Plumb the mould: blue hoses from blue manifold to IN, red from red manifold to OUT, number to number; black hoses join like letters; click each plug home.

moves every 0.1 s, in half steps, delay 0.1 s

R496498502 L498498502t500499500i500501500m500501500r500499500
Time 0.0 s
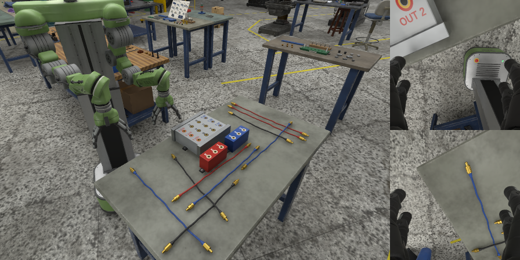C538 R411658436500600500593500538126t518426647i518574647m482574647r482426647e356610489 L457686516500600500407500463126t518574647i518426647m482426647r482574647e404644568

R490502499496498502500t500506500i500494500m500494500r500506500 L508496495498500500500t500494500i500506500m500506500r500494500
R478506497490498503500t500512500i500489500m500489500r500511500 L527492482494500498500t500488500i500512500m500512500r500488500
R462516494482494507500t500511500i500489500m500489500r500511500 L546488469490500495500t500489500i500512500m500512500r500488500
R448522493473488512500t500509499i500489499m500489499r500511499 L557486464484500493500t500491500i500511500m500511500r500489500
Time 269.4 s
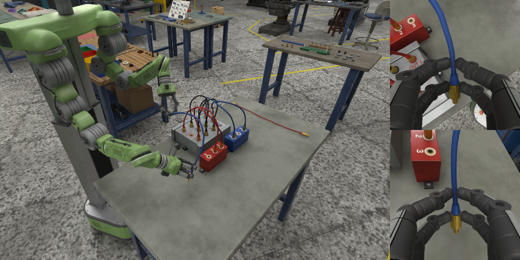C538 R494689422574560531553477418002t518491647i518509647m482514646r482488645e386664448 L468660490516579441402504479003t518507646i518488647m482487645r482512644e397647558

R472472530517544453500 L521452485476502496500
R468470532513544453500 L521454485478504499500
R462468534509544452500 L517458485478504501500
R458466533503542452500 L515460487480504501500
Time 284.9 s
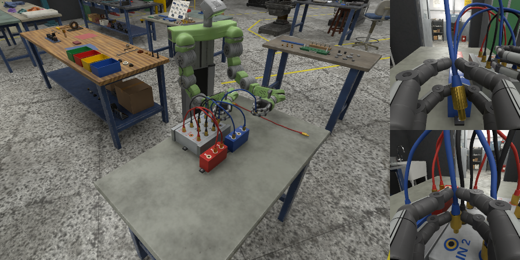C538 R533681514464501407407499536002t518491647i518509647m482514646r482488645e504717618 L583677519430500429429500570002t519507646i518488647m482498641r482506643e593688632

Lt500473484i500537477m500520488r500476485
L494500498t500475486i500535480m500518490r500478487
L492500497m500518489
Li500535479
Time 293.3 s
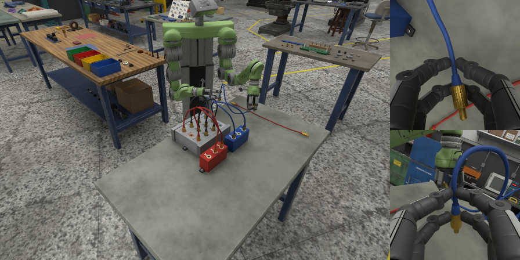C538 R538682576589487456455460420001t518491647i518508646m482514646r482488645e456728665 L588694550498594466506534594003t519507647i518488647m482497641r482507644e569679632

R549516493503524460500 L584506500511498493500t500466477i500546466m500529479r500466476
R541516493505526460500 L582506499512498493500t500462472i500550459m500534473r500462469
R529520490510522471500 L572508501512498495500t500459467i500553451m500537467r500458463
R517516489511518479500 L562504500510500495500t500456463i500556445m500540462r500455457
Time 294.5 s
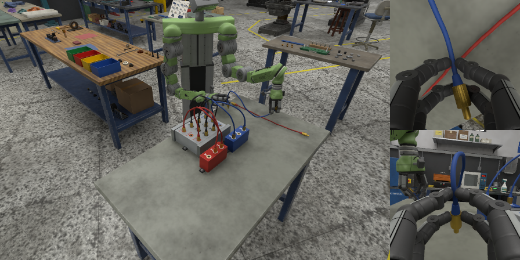C538 R549689570567475431427489433001t518490647i518508646m482514646r482488645e453717667 L622698550504599484506516599003t519507647i518488647m482498641r482507644e584666623

R487484485522494528500 L530498502m500518490r500477486
R491480489518490529500e502390506 L524498502504500498500e519502485
R489482489518490529500e506446500 L522498503504500498500m500519489
R485492485518494531500 L522498503504500500500
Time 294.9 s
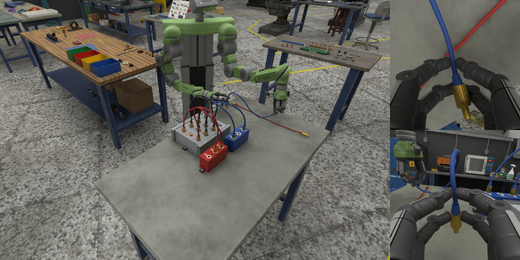C538 R548689568574497433433485427001t518490647i518508646m482514646r482488645e452696669 L629698551504599488505512599003t519507647i518488647m482497641r482507644e589665619

R481492481520494535500e517490485 L526494502504500500500
R485498487521488541500 L528498504506500500500
R483498487521484545500e533500452 L530498506506500498500
R485498489521482547500e540498439 L528496504504500498500
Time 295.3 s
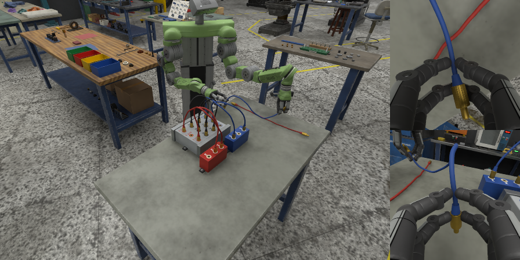C538 R545690564575527440444478420001t518490647i518508646m482514646r482488645e456693664 L635697551504600492505508600003t519507647i518488647m482497641r482507644e593662617

R483504489523482550500e545498421 L524498504504500500500e517482491
R485500489525482552500e550480413 L524492504504500500500
R485506489527480554500e555468401 L524496506504500500500
R485506489526480558500e559454400 L522498505504498500500e510496495
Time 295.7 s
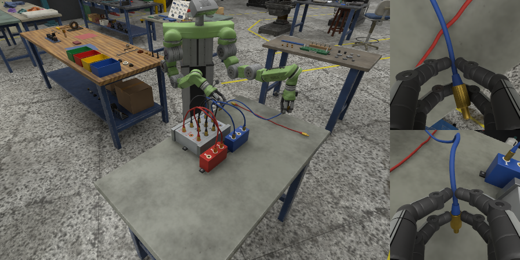C538 R542691562568557454460475411001t518490647i518508646m482514646r482488645e463692652 L640697552503600495505505600003t519507647i518488647m482497641r482507644e596659616

R483510489528480560500 L522498503
R485510491528482560500e564438404 L520498503504500500500
R484510493530484560500 L520498505
R485510489528486560500e567424422 L518498507504500500500e508498497
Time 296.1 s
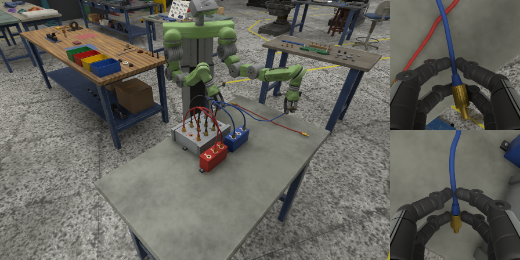C538 R539695560542588476482482403001t518490647i518508646m482514646r482488645e475681633 L645698552503600498505502600003t519507647i518488647m482497641r482507644e599657614

R485512491528488560500 L516500507
R484522493528490556500 L514508505502500502500
R486544497519494539500 L508530505502500502500
R492564499509498521500 L504546504e502518498
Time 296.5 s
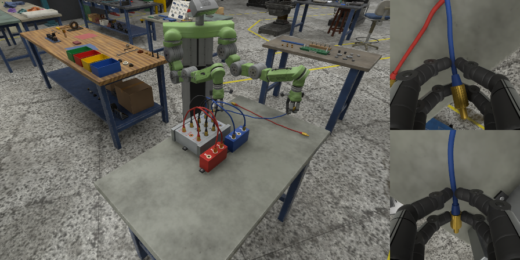C538 R535701559502600499495499400001t518490647i518508646m482514646r482488645e490663618 L649701553502600500505500600003t519507647i518488647m482497641r482507644e602657613

R494570502503500508500 L498552504
R494556502 L496540504
R496532502 L496520502
hold
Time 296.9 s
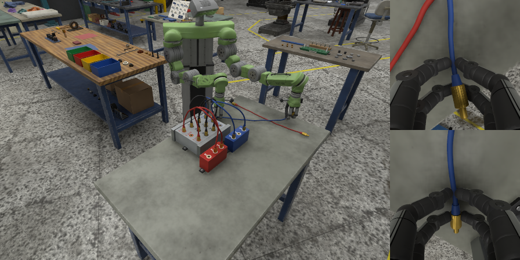C538 R534712559498600501495500400001t518490647i518508646m482514646r482488645e491669618 L649709553502600500505500600003t519507647i518488647m482497641r482507644e602661614

hold
L498498504
R498498502t500546462i500446443m500446448r500553449 L498500504t500474485m500518489
R498502502t500536475i500456462m500454465r500544466 L498508504t500483490i500526486m500510495r500485492
R498504502t500510493i500485490m500481491r500517491 L498516502t500502497i500506495m500493502r500502499
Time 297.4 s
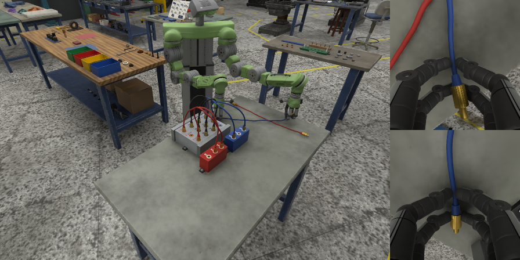C538 R534713559498600500495500400001t518490647i518508646m482514646r482488645e490671618 L649710553502600500505500600003t519507647i518488647m482497641r482507644e602662614

Rt500489499i500512500m500506500r500492500 L496518502t500515499i500491499m500481505r500514502
R498500502t500486500i500516501m500510501r500489501 L496512502t500516500i500488500m500481505r500515503
Rt500485501i500519502m500512501r500489501 L496506504t500516501i500486501m500485503r500514503
Rt500493501i500511502m500508501 Lt500506500i500493501r500507501
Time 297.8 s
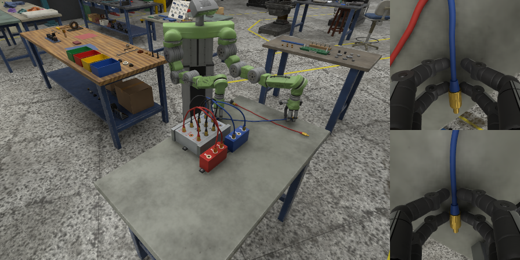C538 R535714559498600500495500400015t518483646i518514645m482517646r482483645e490671618 L649714553502600500505500600019t519518646i518483646m482483646r482517645e602664614

Rt500499500i500503500m500502500r500498500 Lt500501500i500498500m500498500
R498496502i500499500 L498494502t500498500
R498494502r500501500 L498484502i500501500
R498490502t500501500 L498474502
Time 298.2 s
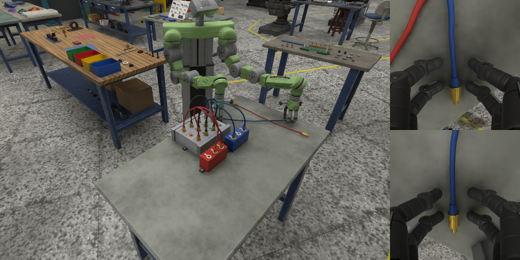C538 R534714559498600500495500400032t518476647i518524646m482524646r482476646e490671618 L649714553502600500505500600032t519524646i518476647m482477646r482523646e602664614

R498476502 L498466504
R500462502500500498500 L496464502r500499500
R510462503503500490500 L494464500496498504500
R524470502505500478500 L492466495492496505500
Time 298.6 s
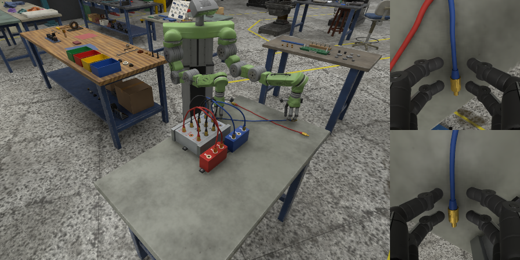C538 R535708559499600500495500400030t518477646i518523646m482523646r482477646e490667618 L649707553502600500505500600030t519523646i518477647m482477646r482523646e602659614

R540486501508502464500 L487476491488494507500
R552496497509502452500 L483486485485494509500
R557498494510504445500 L479494481485492509500
R559494492508504440500 L477496478485492509500
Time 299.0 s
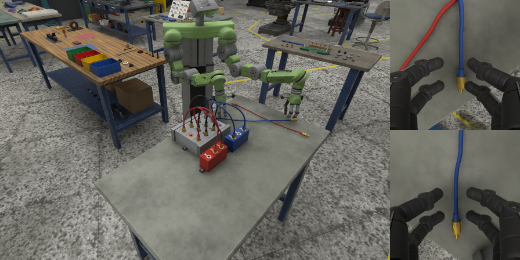C538 R543706558521598506495507400030t518477646i518523646m482523646r482477646e489668616 L647703550497600492501508600030t519523646i518477647m482477646r482523646e602658615

R559486492504506440500 L473498478483490511500
R559480490502508440500 L473498480483490511500
R557470488500510438500 L473498480483490511500
R553464485498512438500 L473498480483492513500
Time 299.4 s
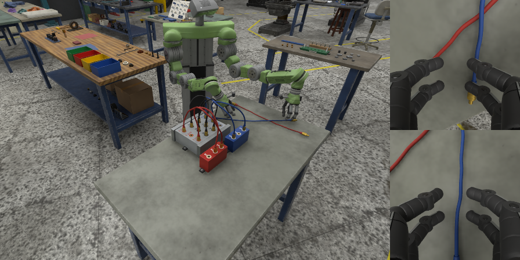C538 R557703556558581508495513401030t518477646i518523646m482523646r482477646e484676616 L642703545491598480493519598030t519523646i518477647m482477646r482523646e601661617

R545458483496514438500 L469498480485492513500
R539452479494516439500 L469498480485490515500
R530446474492520441500 L467496478483490515500
R524446472492524441500 L467496480483490517500
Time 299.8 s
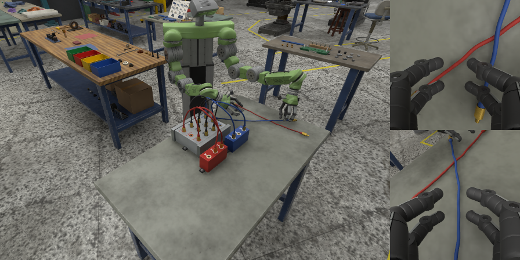C538 R569692552589545499491515401030t518477646i518523646m482523646r482477646e479688619 L636703539483593468483530594030t519523646i518477647m482477646r482523646e600665619

R514446467490528443500 L463496482483492517500
R504446464489532447500e493530516 L463494482483492519500e493528508
R495452462489536451500 L461492481483490519500
R487458459489542453500 L461490481485490521500
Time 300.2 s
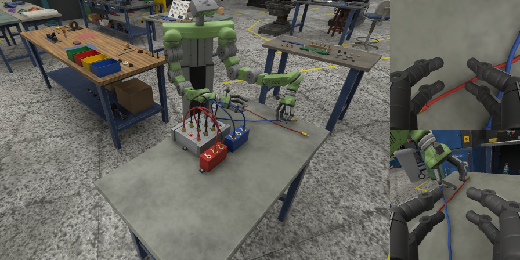C538 R573681545597513481480514403030t518477646i518523646m482523646r482477646e477694623 L629702535475587457474537589030t519523646i518477647m482477646r482523646e599669621

R477468456489546459500 L459490481484492523500
R469476456490550463500 L459488483482492525500
R461486459492554469500 L457486485482492525500
R456498461496558476500e506538528 L455484485484492527500e493512508
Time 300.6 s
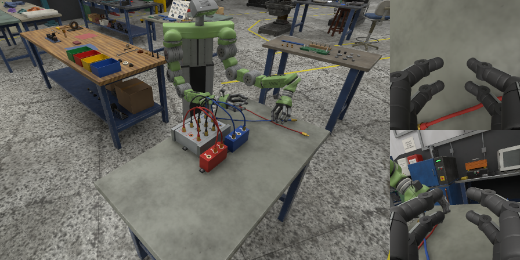C538 R569673534587484453455517412030t518477646i518523646m482523646r482477646e477701629 L621700530466576445462542582030t519523646i518477647m482477646r482523646e597674623

R454506467497558484500 L455482485486492529500e489520509
R452514473499560488500e505504516 L455482489486492529500e489528509
R451520481500560494500 L453480489486494529500
R449536487506564500500 L452480491486496531500
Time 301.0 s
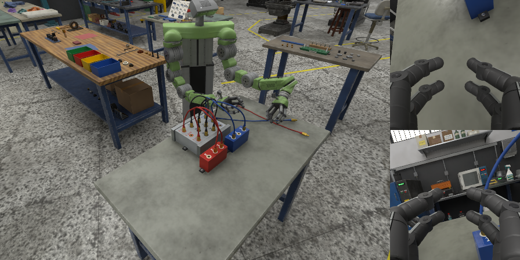C538 R558673525556471422425523438030t518477646i518523646m482523646r482477646e478705636 L611696526454560435447541574030t519523646i518477647m482477646r482523646e593680626

R452532497508564505500 L452478491488496533500
R455526507507560509500 L452476493490496533500
R459526519511558511500 L452476493490496533500
R462522528513558513500 L452476495490498533500
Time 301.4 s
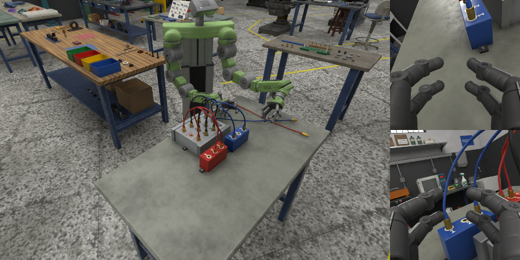C538 R549679524523476406407522471030t518477646i518523646m482523646r482477646e481706638 L602692524446545429438535570030t519523646i518477647m482477646r482523646e591683628

R468514536513556515500 L450476495492498536500
R471508542515554515500 L450476495492500536500
R475500548517552513500 L448476495494500536500
R476492553517550511500 L448478495494502536500
